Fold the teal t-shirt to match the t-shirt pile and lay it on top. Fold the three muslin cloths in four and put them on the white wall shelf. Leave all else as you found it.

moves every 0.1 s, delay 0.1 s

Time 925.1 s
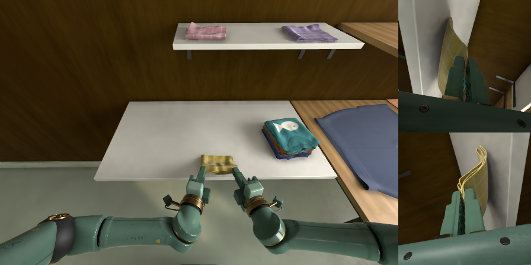C548 R533628324474524594500597475004e613588258 L505628324526525593500403526005e419604266 E500548

R500487508493500500500 L500487507493500500500
R500487508492500500500 L500487508493500500500
R500487509492500500500 L500487509493500500500
R500486509492500500500 L500487509492499500500
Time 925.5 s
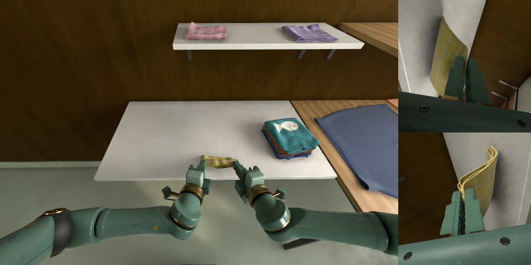C548 R533623328474534590500594465004e615584261 L505623328527534590500406535005e419602269 E500548

R501486510493500500500 L500487510492499500500
R501486510493500500500 L501486509492500500500e502493512
R501486509492500500500 L501486509492500500500
R501485509492500500500e502485513 L501485509492500500500
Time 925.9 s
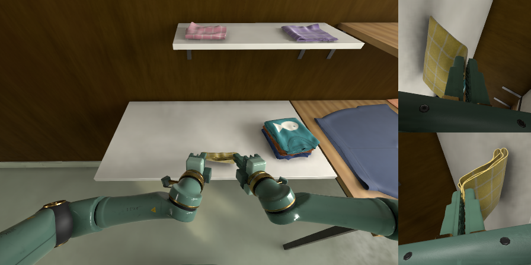C548 R533617332474544586500589455004e616580265 L505617332526544586500411546005e420599273 E500548

R500484508493500500500e502484513 L500484509493500500500
R500483508493500500500 L501482508493500500500
R501482507493500500500 L501481507494500500500
R501480507494500500500 L501480507494500500500
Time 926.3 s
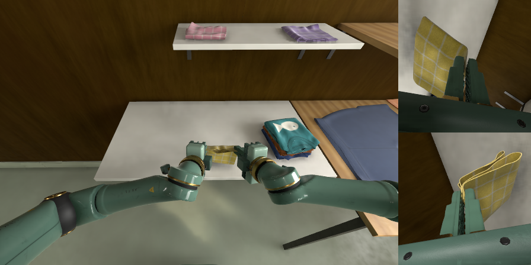C548 R533611335474552581500584446004e617574270 L506610335526552581500416554005e422597277 E500548

R501479507494500500500 L501480507494500500500
R501478506494500500500 L501478506494500500500
R502477504495500500500 L501477503495499500500
R502477502 L502477501497499500500
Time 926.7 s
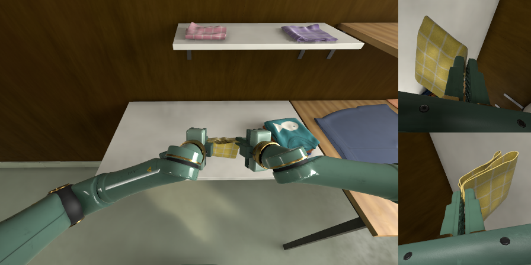C548 R534602337474559577500580439004e618568274 L506602337526559577500421561005e425595281 E500548

R502475501499500500500 L502476500498500500500
R501475500 L502475500e509493510
R501474499 L502473500
R502473499 L502472500
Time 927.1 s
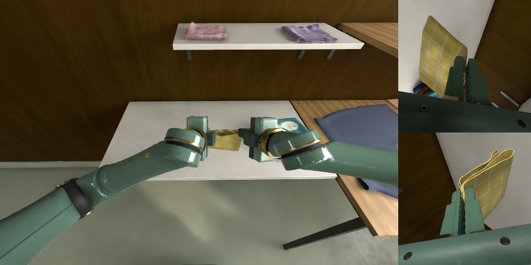C548 R534591337473559576500579439004e619563276 L507591338526560576500421562005e429592284 E500548

R503471499 L503472499
R502472499 L503472499
R501476499 L502476499
R501483500 L501483499
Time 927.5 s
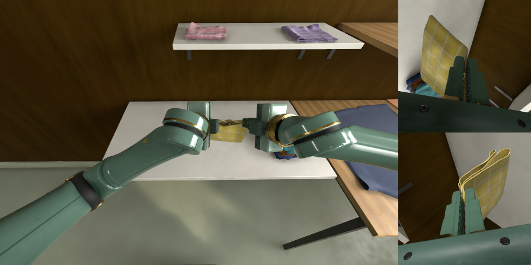C548 R535580337474559576500579439004e620557277 L508580337526560576500422562005e435590287 E500548

R501491500 L501491499
L501496499
hold
hold
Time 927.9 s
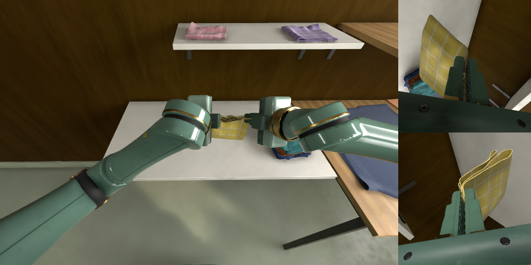C548 R536578337474559576500579439004e620556277 L508578337526560576500421562005e437590288 E500548

hold
hold
hold
hold
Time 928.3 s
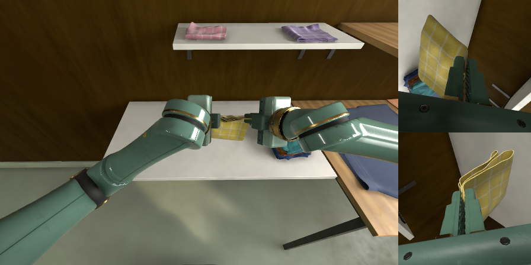C548 R536578337474559576500579439004e620556277 L508578337526560576500421562005e437590288 E500548

hold
hold
R500498499 L500499499
R500495499e499494501 L500496499e501497499
R500491499500501500500e499492499 L500491499e502493497
